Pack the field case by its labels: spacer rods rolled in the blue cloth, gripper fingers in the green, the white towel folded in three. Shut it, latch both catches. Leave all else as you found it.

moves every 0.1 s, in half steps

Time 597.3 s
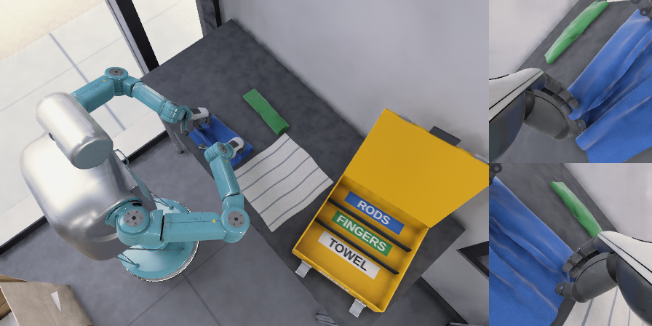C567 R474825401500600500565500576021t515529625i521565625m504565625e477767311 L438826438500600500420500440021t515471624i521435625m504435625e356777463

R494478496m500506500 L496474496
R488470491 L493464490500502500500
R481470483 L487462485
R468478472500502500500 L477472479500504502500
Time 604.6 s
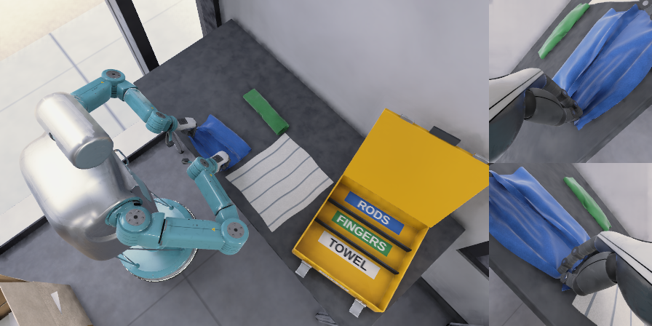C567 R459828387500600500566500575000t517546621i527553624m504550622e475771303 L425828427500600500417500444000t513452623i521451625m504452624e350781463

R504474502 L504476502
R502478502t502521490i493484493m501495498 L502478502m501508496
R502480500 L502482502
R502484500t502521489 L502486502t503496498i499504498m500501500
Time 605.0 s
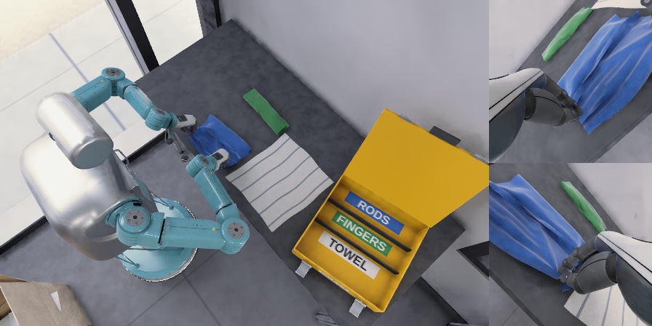C567 R459823388500600500566500575000t516547622i525553625m504551623e476769303 L425823427499600500417500444000t513452623i522451625m505452624e351779464

R502490502i494482492m501494497 L502490500498502500500
R500494502m501493497 L500494500t502494497
L500498500500500500500t502492496i499507497
Lt501495498i500505498m499500500
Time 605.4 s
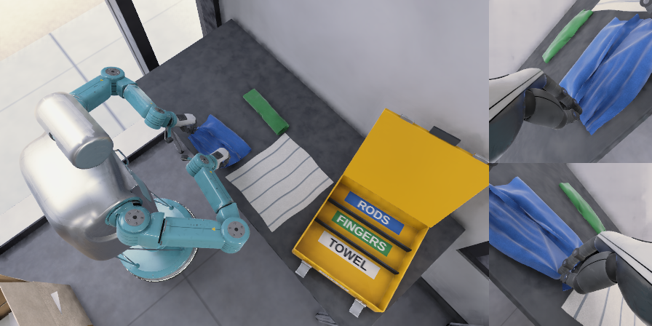C567 R460821388500600499566500575000t516547622i525553625m504551623e476768304 L425821427499600500417499445000t514454623i522449626m504451625e351778464

Lt500501500i500502500m499498501
Lt500502500i500501500
hold
Lm500498501
Lt500500499
Li500501500m499498501
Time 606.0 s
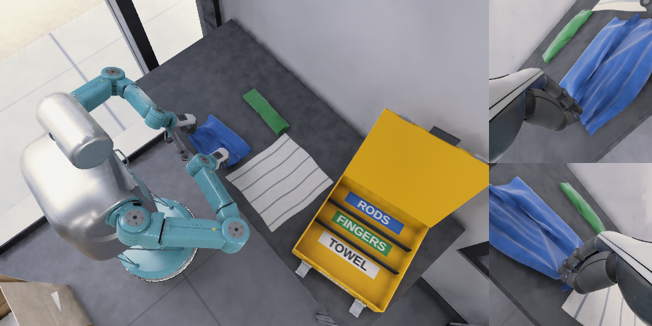C567 R460822388500600499566500575000t516547622i525553625m504551623e476768304 L426821427499600500417499445000t514455623i523449626m503450625e352778464

L502504500t500506500i500495501m498493501
L504506498t500516501i501487502m499486501
L508510496t500521501i501482501m500483501
L510512497i500483501m501487500
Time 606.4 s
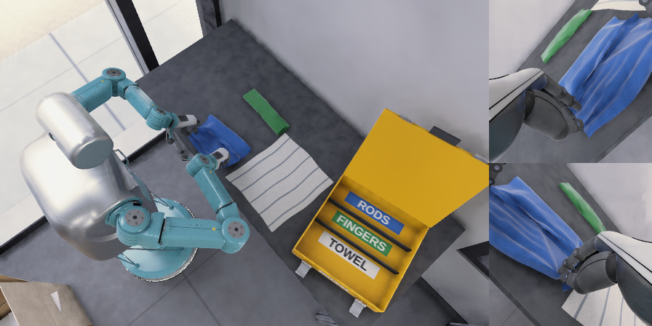C567 R459822388500600499566500575000t516547622i525553625m504551623e476768304 L427823427499600500417499445021t514472623i523437628m502435626e352779464

L510512497i499490499m501492500
L508510496t501503500i499495498m501497499
L506508498500500498500i499499498
L504506498t501500501
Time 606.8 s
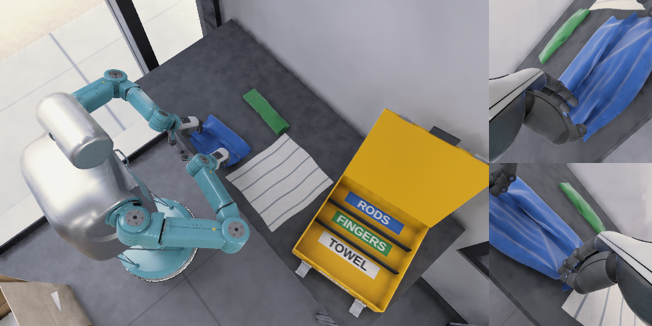C567 R459822388500600499566500575000t516547622i525553625m504551623e476768304 L428825426500600500417500445032t514477623i522430626m503430625e353780462

Lt501499501
Lm501500500
Li499501500
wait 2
L500506500
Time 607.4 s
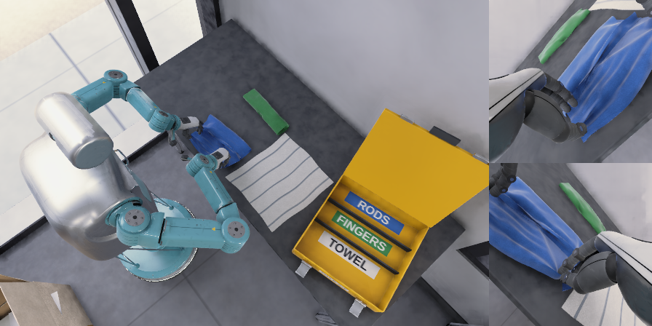C567 R459822388500600499566500575000t516547622i525553625m504551623e476768304 L429825426500600500417500445030t515476624i521431625m504430625e353780462

L500512500
L500514500
L500512500
L500512500e502500500
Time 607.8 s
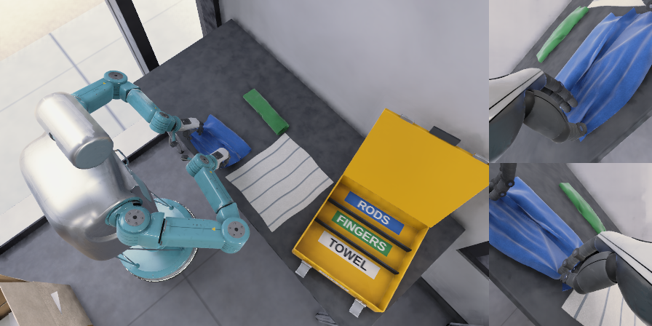C567 R459822388500600499566500575000t516547622i525553625m504551623e476768304 L429828426500600500417500445030t515476624i521431625m504430625e353782462

L500512500e504498500
L500508502500498500500e502500498
hold
L500500500
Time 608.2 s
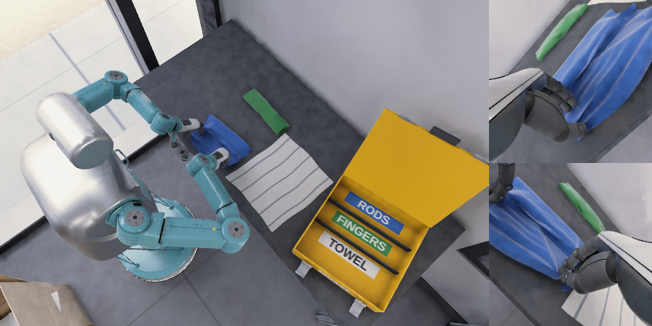C567 R460821388500600499566500575000t516547622i525553625m504551623e476768304 L429830426500600500417500444030t515476624i521431625m504430625e353781462

hold
hold
L500502498
L500504498
L500506500
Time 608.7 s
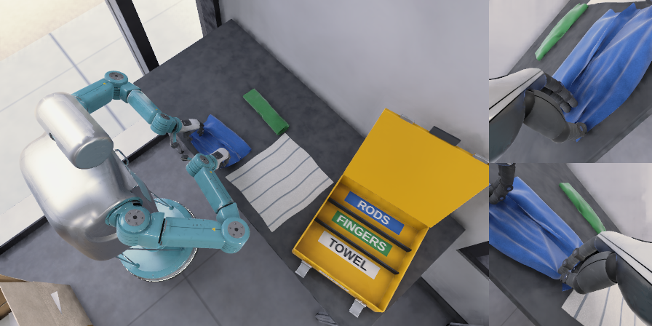C567 R459822388500600499566500575000t516547622i525553625m504551623e476769304 L429830426500600500417500444030t515476624i521431625m504430625e353782462

L500506500
L500508500i500499500
Lt500499500
hold
Lt501499500i501499500
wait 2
Li500499500
L498506500t501496500i500502500m500503500
Lt501495500i500504500m500505500
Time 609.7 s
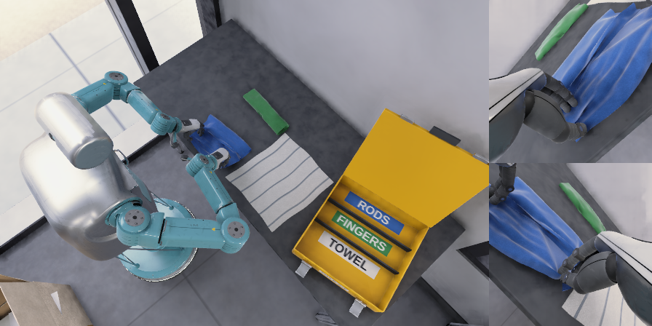C567 R459822388500600499566500575000t516547622i525553625m504551623e476769304 L429830426500600500417500444030t515476624i521431625m504431625e353782462

L496506500
Lt500495500i500504500m500505500
L496506500t500496500i500504500m500505500
L496506498t500496500i500504500m500505500
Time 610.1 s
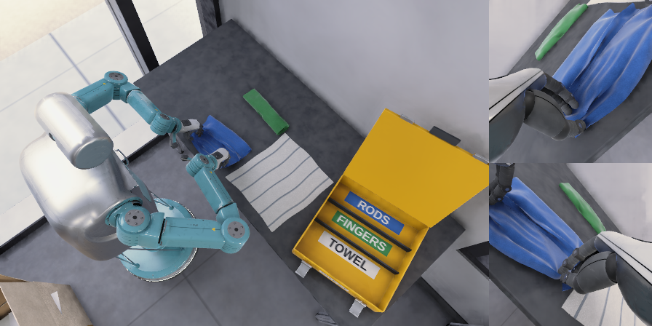C567 R459822388500600499566500575000t516547622i525553625m504551623e476769304 L428830426500600500417500444021t515472624i521435625m504436625e353782462

Lt500496500i500505500m500505500
L496506500t500495500i500505500m500505500
L496506500t500495500i500505500m500505500
L496506500t500495500i500505500m500505500
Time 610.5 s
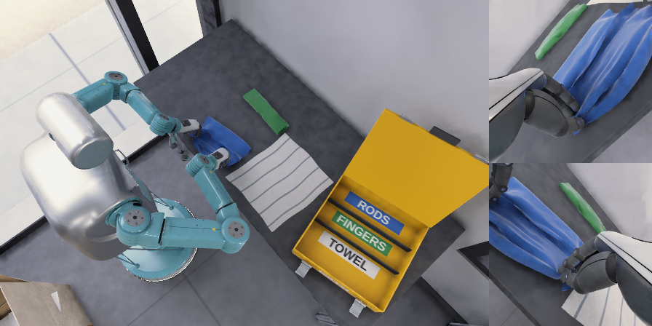C567 R459822388500600499566500575000t516547622i525553625m504551623e476769304 L428830425500600500417500444009t515466624i521441626m504443625e353782462

L496506498t500495500i500505500m500505500
Lt500495500i500506500m500505500
L496506498t500495500i500506500m500506500
Lt500493499i500507499m500504499
